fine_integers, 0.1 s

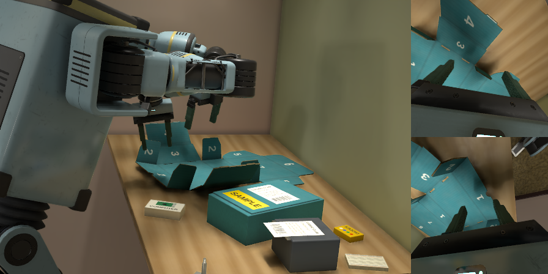R 367 45 912, 18 -5 -98, -84 52 -17, 60. L 609 145 925, -2 20 -98, 99 17 2, 110. Base. Camera -708 -1408 1444, 63 73 -27, 77 -64 7
36716,4548,91204,-14668,26207,-1900,6002,60948,14523,92465,-19276,-22831,-2166,11000,0,0,0

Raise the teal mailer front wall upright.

36143,6433,89798,-16472,24859,-2181,6002,61773,14166,91058,-21020,-21065,-2594,11000,-18,1,-1
